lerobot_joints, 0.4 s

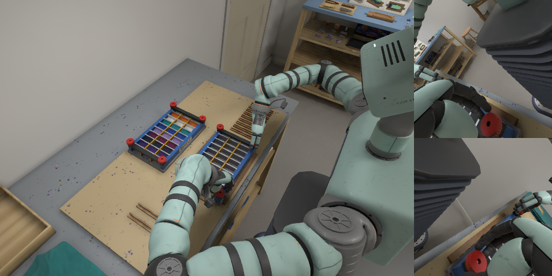R joints 57 66 -49 124 123 -77 -19, 362 -128 75, 0 -1 -100, -24 97 -1, 32, tips 14 17 104, 20 61 105, 5 61 105. L joints 83 72 -82 123 134 -59 -43, 360 129 75, 0 0 -100, 38 93 0, 32, tips 11 -17 104, 20 -62 105, 6 -62 105. Torso joints 222. Base. Camera 195 530 784, 34 -59 -73, -84 -54 5
{"right_j1.pos": 57.1, "right_j2.pos": 65.6, "right_j3.pos": -49.4, "right_j4.pos": 124.4, "right_j5.pos": 123.3, "right_j6.pos": -77.4, "right_j7.pos": -19.4, "right_grip.pos": 40, "right_thumb_x.pos": 14.2, "right_thumb_y.pos": 16.9, "right_thumb_z.pos": 104.5, "right_index_x.pos": 19.6, "right_index_y.pos": 61.3, "right_index_z.pos": 104.9, "right_middle_x.pos": 4.9, "right_middle_y.pos": 61.4, "right_middle_z.pos": 105.2, "left_j1.pos": 83.2, "left_j2.pos": 72.2, "left_j3.pos": -82.0, "left_j4.pos": 122.7, "left_j5.pos": 134.2, "left_j6.pos": -59.5, "left_j7.pos": -42.5, "left_grip.pos": 40, "left_thumb_x.pos": 11.0, "left_thumb_y.pos": -16.6, "left_thumb_z.pos": 104.4, "left_index_x.pos": 20.4, "left_index_y.pos": -61.5, "left_index_z.pos": 104.9, "left_middle_x.pos": 5.5, "left_middle_y.pos": -61.7, "left_middle_z.pos": 105.2, "t1.pos": 221.9, "forward.pos": 0.0, "left.pos": 0.0, "turn_left.pos": 0.0}

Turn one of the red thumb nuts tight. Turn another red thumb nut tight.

{"right_j1.pos": 65.4, "right_j2.pos": 57.1, "right_j3.pos": -55.1, "right_j4.pos": 112.8, "right_j5.pos": 144.5, "right_j6.pos": -101.0, "right_j7.pos": -42.6, "right_grip.pos": 39, "right_thumb_x.pos": 13.3, "right_thumb_y.pos": 17.3, "right_thumb_z.pos": 104.6, "right_index_x.pos": 19.6, "right_index_y.pos": 61.0, "right_index_z.pos": 105.1, "right_middle_x.pos": 5.1, "right_middle_y.pos": 61.0, "right_middle_z.pos": 105.3, "left_j1.pos": 85.0, "left_j2.pos": 78.4, "left_j3.pos": -86.6, "left_j4.pos": 132.3, "left_j5.pos": 108.8, "left_j6.pos": -42.3, "left_j7.pos": -10.6, "left_grip.pos": 39, "left_thumb_x.pos": 11.5, "left_thumb_y.pos": -17.0, "left_thumb_z.pos": 104.4, "left_index_x.pos": 20.3, "left_index_y.pos": -61.3, "left_index_z.pos": 105.0, "left_middle_x.pos": 5.5, "left_middle_y.pos": -61.4, "left_middle_z.pos": 105.5, "t1.pos": 221.9, "forward.pos": -0.2, "left.pos": 0.0, "turn_left.pos": 0.0}
